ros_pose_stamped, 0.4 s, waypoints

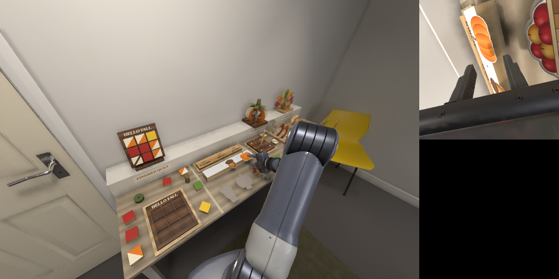R 543 -269 67, 82 27 -50, -48 -15 -86, 44. Base. Camera 25 129 664, 78 -21 -59, -26 -96 0
pose: {position: {x: 0.5435, y: -0.2686, z: 0.0675}, orientation: {x: -0.700, y: 0.512, z: -0.292, w: 0.403}}
gripper: {position: 0.0441}
base: {forward: 0.0000, left: 0.0000, turn_left: 0.000}

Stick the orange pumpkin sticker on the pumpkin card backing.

pose: {position: {x: 0.5702, y: -0.2594, z: 0.0524}, orientation: {x: -0.696, y: 0.513, z: -0.296, w: 0.406}}
gripper: {position: 0.0381}
base: {forward: -0.0001, left: -0.0001, turn_left: 0.000}
